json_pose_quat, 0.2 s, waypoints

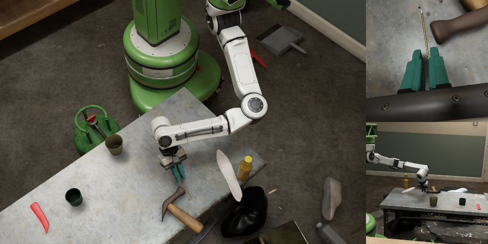R 607 -453 40, 56 -8 -82, -14 -99 0, 12. Camera 1039 -843 1367, -39 36 -85, 66 75 2
{"arm": {"position": [0.607, -0.453, 0.040], "rotation": [0.019, 0.953, -0.066, 0.296], "gripper": 0.012}}

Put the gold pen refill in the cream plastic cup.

{"arm": {"position": [0.612, -0.454, 0.021], "rotation": [0.020, 0.953, -0.066, 0.296]}}
